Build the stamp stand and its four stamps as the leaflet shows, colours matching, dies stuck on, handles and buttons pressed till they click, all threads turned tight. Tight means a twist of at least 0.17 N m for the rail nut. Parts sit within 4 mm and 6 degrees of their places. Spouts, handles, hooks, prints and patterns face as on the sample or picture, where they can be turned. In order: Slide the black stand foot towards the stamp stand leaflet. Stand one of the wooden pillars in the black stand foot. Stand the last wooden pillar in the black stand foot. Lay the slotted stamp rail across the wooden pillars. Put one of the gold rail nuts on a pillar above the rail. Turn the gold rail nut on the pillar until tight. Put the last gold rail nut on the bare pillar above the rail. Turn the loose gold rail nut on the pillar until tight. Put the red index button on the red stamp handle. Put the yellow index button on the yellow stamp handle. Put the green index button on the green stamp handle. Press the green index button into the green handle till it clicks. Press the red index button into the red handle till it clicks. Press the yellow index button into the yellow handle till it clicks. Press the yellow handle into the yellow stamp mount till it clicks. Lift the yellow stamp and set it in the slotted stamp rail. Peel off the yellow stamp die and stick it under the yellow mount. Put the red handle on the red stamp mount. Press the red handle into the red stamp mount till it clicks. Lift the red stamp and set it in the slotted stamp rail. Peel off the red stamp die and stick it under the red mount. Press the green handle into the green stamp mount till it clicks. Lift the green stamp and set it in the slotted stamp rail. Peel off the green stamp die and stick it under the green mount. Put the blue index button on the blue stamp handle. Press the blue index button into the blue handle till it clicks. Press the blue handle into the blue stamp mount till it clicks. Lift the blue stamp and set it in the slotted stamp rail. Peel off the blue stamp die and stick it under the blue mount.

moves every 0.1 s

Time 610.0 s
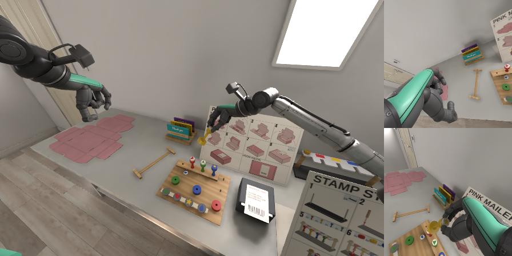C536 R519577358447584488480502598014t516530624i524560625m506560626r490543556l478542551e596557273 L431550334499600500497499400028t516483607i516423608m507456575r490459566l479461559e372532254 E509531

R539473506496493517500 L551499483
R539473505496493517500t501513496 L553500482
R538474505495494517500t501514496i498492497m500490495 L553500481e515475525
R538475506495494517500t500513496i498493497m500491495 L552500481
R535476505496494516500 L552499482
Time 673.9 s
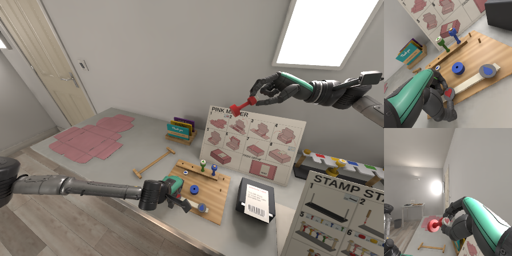C536 R546540342414551490457439566014t515532624i524561625m507562626r490543556l478542551e614553253 L480640318500600500463500407021t516481607i517434608m507457574r490460566l479461560e392558284 E509531

Lt501494499i501503498m500500498r500500498l500500499
Lm500500497r500500497l501500497
Lt500495499i500503499m500500497
Li500505498m500500497r500500497l501500497
Lm500500497r500500497
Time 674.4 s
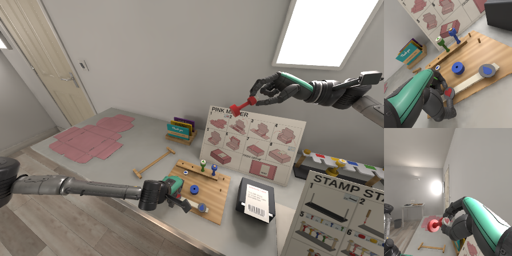C536 R546540342414551490457439566014t515532624i524561625m507562626r490543556l478542551e614553253 L480640318500600500463500407017t516476607i517433608m507457570r490460562l479461556e392558284 E509531

Lm500500497l500500498
Lm500500497r500500497l500500498
Rt502518494m498485492
Lm500500497r500499497l501499498
L500497501e501496502
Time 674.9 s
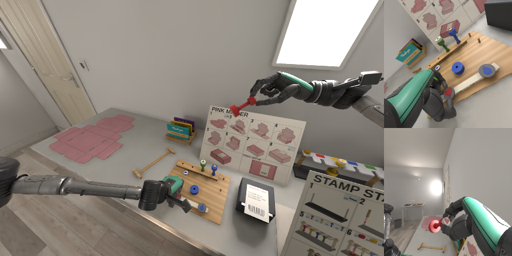C536 R546540342414551490457439566014t516532624i524561625m505561625r490543556l478542551e614553253 L480640318500600500463500407017t516476607i517433608m507456566r490460558l479460553e392558284 E509531

L500491501m500500497r500499498l500499498
L501481501499499499500
L501472501497498499500
L502469503494497497500m500498499r500499499l500499499
L504474504490494494500
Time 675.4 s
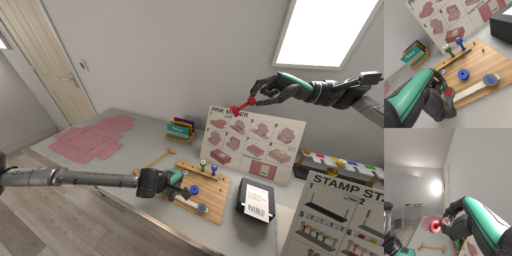C536 R546540342414551490457439566014t516532624i524561625m504561625r490543556l478542551e614553253 L481628319503600494466495406017t517476607i517433608m507455563r490459557l478459551e390553284 E509531

L506480506487492493500
Rt500518494 L507482507485492492500r499498499
L507483507485492492500e503489505
L506484507485491492500
L506484507485491492500
